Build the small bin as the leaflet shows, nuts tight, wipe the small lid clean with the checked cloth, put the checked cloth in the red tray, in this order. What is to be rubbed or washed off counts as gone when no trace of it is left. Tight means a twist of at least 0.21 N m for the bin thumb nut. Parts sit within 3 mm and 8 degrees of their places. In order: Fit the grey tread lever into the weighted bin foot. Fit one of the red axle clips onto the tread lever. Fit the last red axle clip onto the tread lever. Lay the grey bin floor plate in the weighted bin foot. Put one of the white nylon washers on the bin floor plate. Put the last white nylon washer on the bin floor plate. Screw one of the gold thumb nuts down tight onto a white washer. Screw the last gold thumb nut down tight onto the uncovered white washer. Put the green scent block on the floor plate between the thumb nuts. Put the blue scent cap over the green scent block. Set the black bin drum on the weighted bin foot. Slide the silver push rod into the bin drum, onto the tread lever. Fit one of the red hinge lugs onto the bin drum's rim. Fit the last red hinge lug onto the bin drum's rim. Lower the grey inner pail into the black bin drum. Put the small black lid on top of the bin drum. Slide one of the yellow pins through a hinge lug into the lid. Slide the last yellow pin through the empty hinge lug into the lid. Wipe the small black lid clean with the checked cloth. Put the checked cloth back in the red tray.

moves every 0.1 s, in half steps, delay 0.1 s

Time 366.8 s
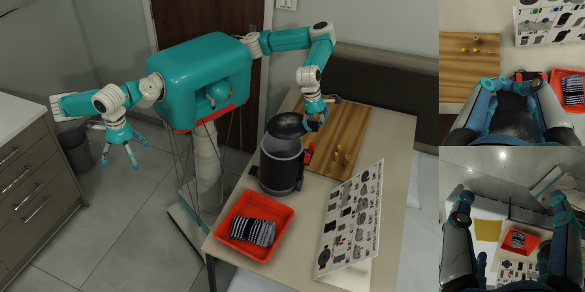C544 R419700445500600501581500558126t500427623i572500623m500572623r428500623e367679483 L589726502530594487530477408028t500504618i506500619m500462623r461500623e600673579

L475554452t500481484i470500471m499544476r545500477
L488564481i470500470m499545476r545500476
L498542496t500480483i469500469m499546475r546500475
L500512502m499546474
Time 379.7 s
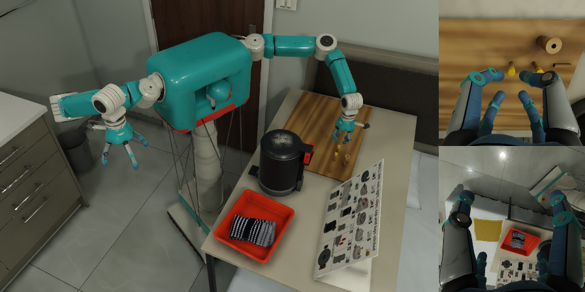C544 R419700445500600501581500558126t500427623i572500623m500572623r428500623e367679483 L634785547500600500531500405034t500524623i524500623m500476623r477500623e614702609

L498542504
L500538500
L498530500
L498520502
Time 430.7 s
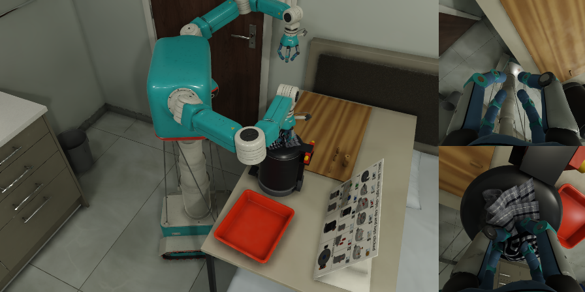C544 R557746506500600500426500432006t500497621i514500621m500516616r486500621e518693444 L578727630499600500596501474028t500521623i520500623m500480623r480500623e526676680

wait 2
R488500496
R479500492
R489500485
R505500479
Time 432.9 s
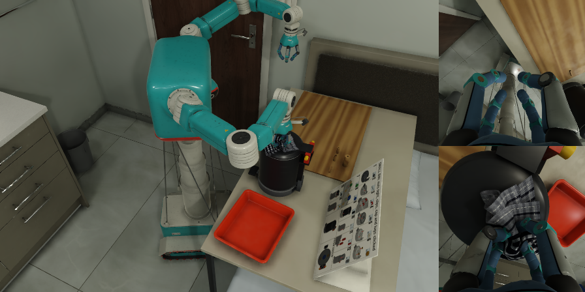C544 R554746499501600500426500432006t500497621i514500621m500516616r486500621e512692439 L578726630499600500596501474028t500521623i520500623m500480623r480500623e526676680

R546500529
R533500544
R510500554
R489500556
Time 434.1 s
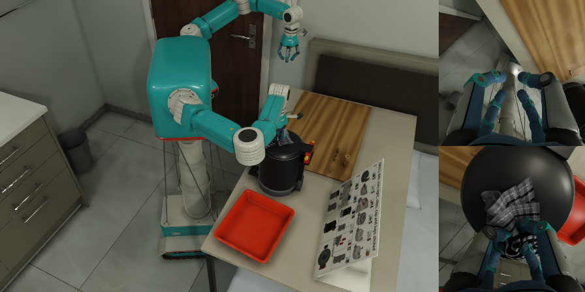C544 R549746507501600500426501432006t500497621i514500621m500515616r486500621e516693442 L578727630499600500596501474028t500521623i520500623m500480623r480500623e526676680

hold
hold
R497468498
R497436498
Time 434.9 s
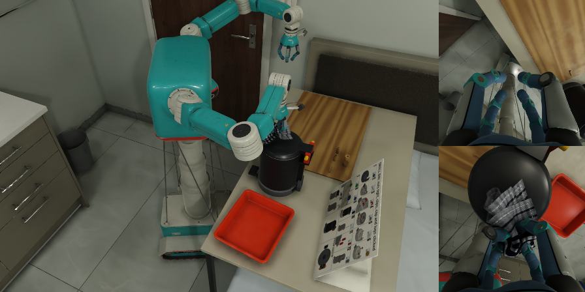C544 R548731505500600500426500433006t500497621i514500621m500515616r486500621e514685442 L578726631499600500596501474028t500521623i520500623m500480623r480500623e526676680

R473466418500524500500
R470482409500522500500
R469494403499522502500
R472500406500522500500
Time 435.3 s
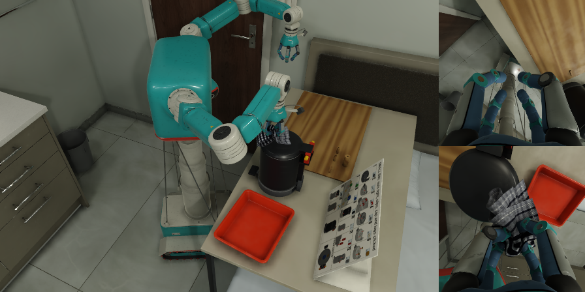C544 R543723489501600500416501445005t500497621i514500621m500515616r486500621e498681433 L578727630499600500596501474028t500521623i520500623m500480623r480500623e526676680

R475510419500522500500
R479518440500520500500
R489512467499512502500
R497502490
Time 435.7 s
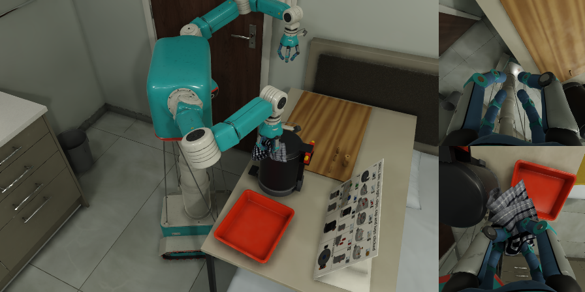C544 R538726472500600500409501460005t500497621i514500621m500515616r486500621e480678428 L578727630499600500596501474028t500521623i520500623m500480623r480500623e526676680

R500498500500502500500
hold
hold
hold
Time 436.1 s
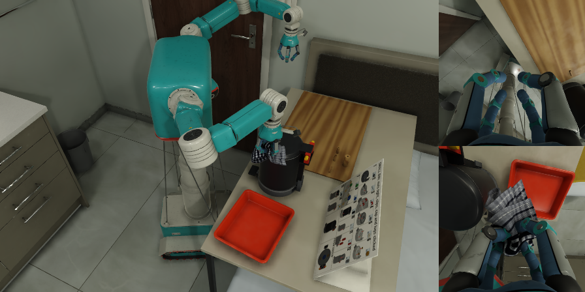C544 R538726470500600500408500462005t500497621i514500621m500515616r486500621e479678428 L578727630499600500596501474028t500521623i520500623m500480623r480500623e526676680

hold
hold
hold
hold
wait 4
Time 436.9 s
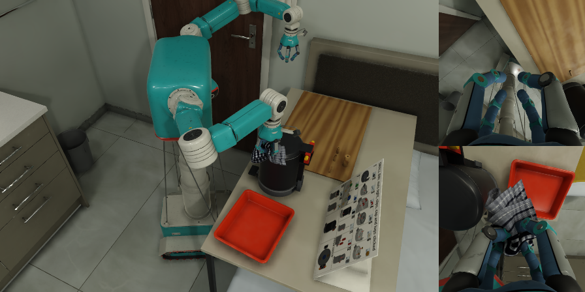C544 R538726470500600500408500462005t500497621i514500621m500515616r486500621e479678428 L578727630499600500596501474028t500521623i520500623m500480623r480500623e526676680

hold
hold
hold
hold
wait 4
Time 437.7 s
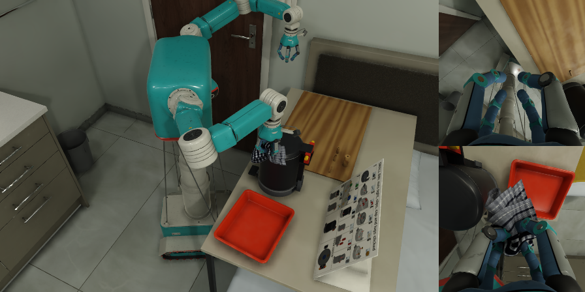C544 R538726470500600500408500462005t500497621i514500621m500515616r486500621e479678428 L578727630499600500596501474028t500521623i520500623m500480623r480500623e526676680

hold
hold
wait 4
R497502498
R489520485
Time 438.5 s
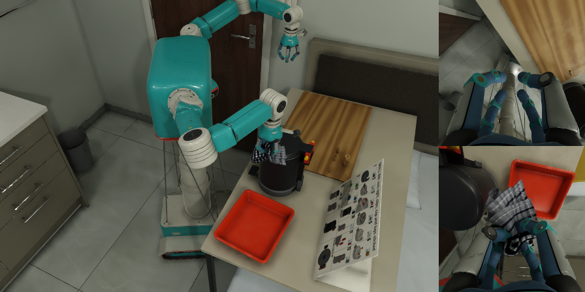C544 R538726470500600500408500462005t500497621i514500621m500515616r486500621e479678428 L578727630499600500596501474028t500521623i520500623m500480623r480500623e526676680

R482542470
R478564459
R477580456
R476588458
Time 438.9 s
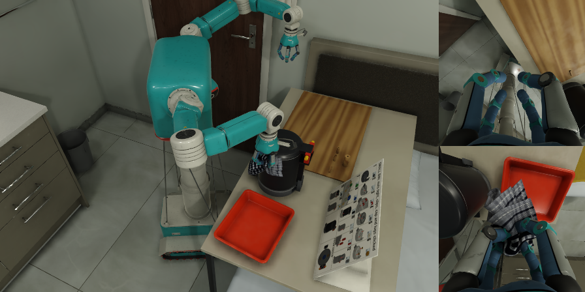C544 R534738463500600500408500462005t500497621i514500621m500515616r486500621e473678427 L578727630499600500596501474028t500521623i520500623m500480623r480500623e526676680

R476590458
R476590458
R478590459
R480592460
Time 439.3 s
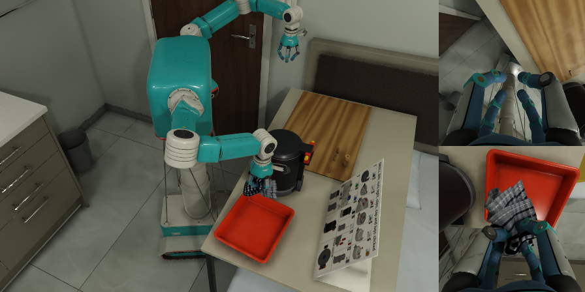C544 R529758454500600500408500462005t500497621i514500621m500515616r486500621e468677427 L578727630499600500596501474028t500521623i520500623m500480623r480500623e526676680

R481590461
R482590464
R484586471
R489578485
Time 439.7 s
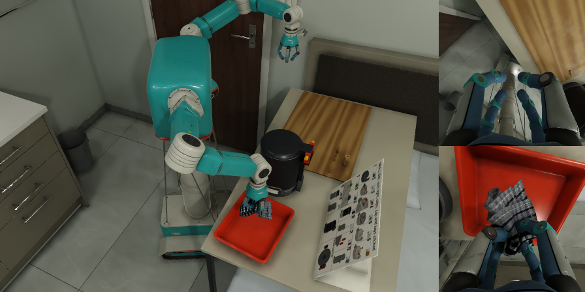C544 R525778446500600500408500461005t500497621i514500621m500515616r486500621e470681426 L578727630499600500596501474028t500521623i520500623m500480623r480500623e526676680

R496570495
R500566500
R502564501e530536497
R499564502e534540500
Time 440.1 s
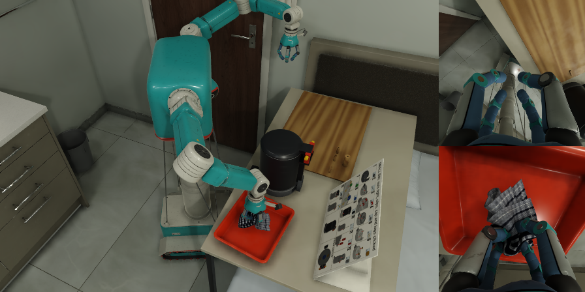C544 R524794445500600500408500461005t500497621i514500621m500515616r486500621e475690425 L578727630499600500596501474028t500521623i520500623m500480623r480500623e526676680

R502558501
R498536499
R498510499
hold
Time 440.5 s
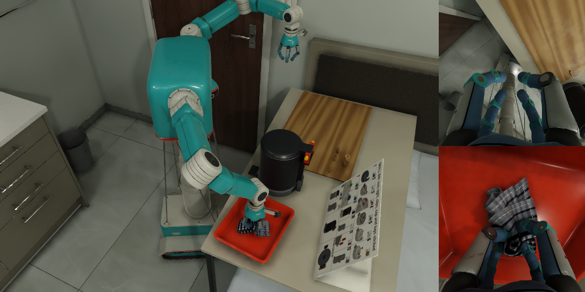C544 R525805445500600500408500461005t500497621i514500621m500515616r486500621e481697425 L578727630499600500596501474028t500521623i520500623m500480623r480500623e526676680

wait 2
Rt500519484i470500477m500484491r530500477
Rt500495497i495500495m500503502r504500496
Rt500473502i519500502m500519507r481500502
Rt500467502i524500502m500522507r476500502
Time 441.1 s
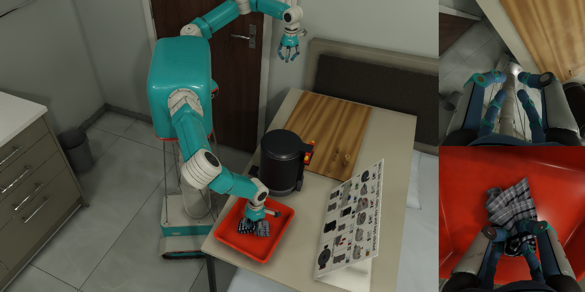C544 R525805445500600500408500461007t500495621i515500621m500516617r486500621e481697425 L578727630499600500596501474028t500521623i520500623m500480623r480500623e526676680

Rt500469501i526500502m500522504r474500502
Rt500486500i513500501m500510501r487500501
Rt500497500i504500500m500503500r496500500
R497496500i499500500m500499500
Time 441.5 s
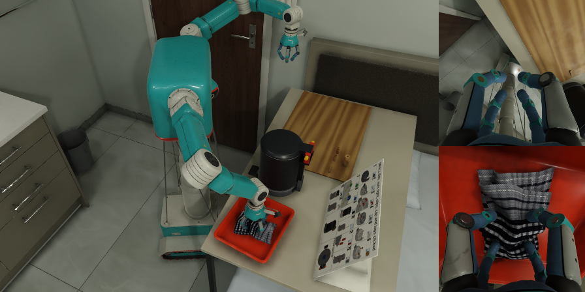C544 R525805445500600500408500461063t500461622i538500623m500538623r462500623e481697425 L578727630499600500596501474028t500521623i520500623m500480623r480500623e526676680

R497472500
R498440499t500501500r501500500
R498420499
R497412500
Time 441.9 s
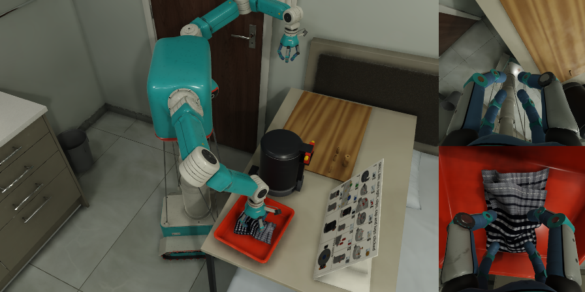C544 R525799445500600500408500461061t500463623i537500623m500537623r462500623e478693425 L578727630499600500596501474028t500521623i520500623m500480623r480500623e526676680

R497410500
R497412500
R497418500
R497426500
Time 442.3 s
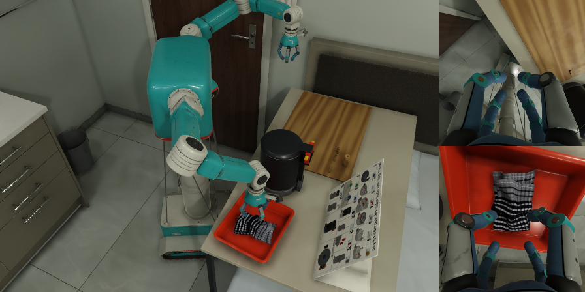C544 R524780445500600500408500462061t500463623i537500623m500537623r463500623e470682426 L578727630499600500596501474028t500521623i520500623m500480623r480500623e526676680

R498452499
hold
hold
hold
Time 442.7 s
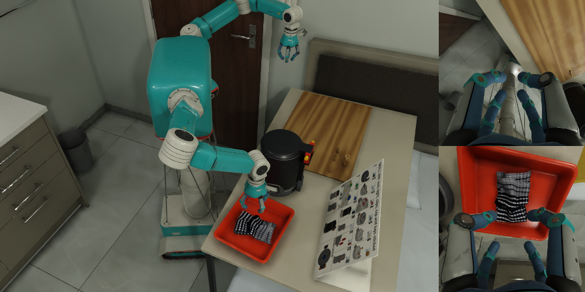C544 R524770445500600500408500462061t500463623i537500623m500537623r463500623e465678427 L578727630499600500596501474028t500521623i520500623m500480623r480500623e526676680

hold
hold
hold
hold
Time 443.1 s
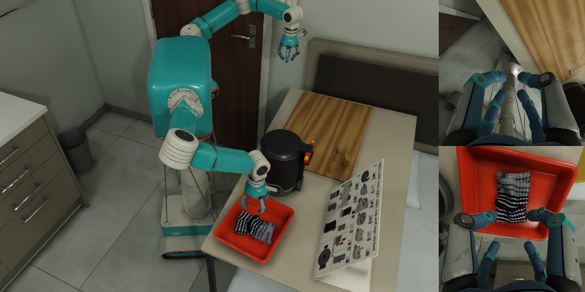C544 R524770445500600500408500462061t500463623i537500623m500537623r463500623e465678427 L578727630499600500596501474028t500521623i520500623m500480623r480500623e526676680

hold
hold
hold
hold
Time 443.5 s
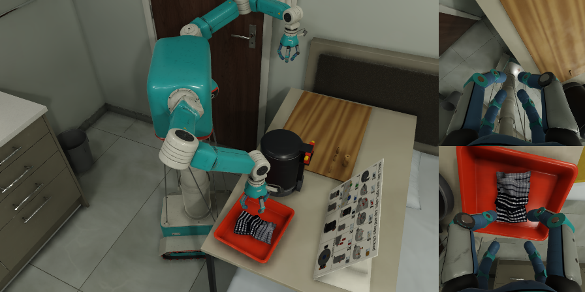C544 R524770445500600500408500462061t500463623i537500623m500537623r463500623e465678427 L578727630499600500596501474028t500521623i520500623m500480623r480500623e526676680

done
